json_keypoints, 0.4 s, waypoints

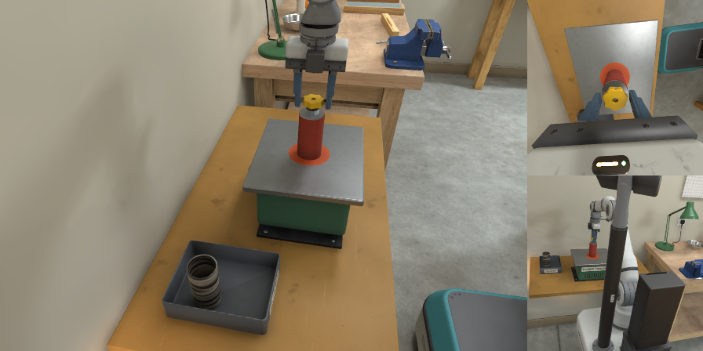R 700 0 280, 0 0 -100, -100 2 0, 50. Camera 680 694 632, 14 -77 -62, -99 -17 -1
{"arm": {"points": [700.7, 0.0, 399.9, 735.4, -0.6, 279.7, 665.1, 1.1, 280.0]}}

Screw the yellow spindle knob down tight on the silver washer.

{"arm": {"points": [700.0, 0.3, 399.8, 724.0, 11.8, 279.8, 675.7, -10.9, 279.8]}}
